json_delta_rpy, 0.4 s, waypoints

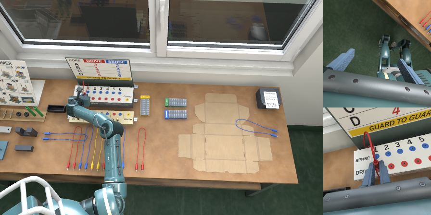R 720 -199 878, 69 -27 -67, -37 -93 0, 13. L 226 271 1116, 0 0 -100, 0 -100 0, 110. Base. Camera -117 -360 2196, 42 -16 -89, -34 -94 1

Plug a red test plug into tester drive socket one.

{"right": {"position": {"x": 0.6, "y": 1.7, "z": -11.2}, "rotation": {"roll": 0.1, "pitch": 0.1, "yaw": -0.1}, "grip": 0.00}, "left": {"position": {"x": 0.0, "y": 0.0, "z": -0.1}}, "base": {"forward": -0.2, "left": 0.1, "turn_left": 0.0}}
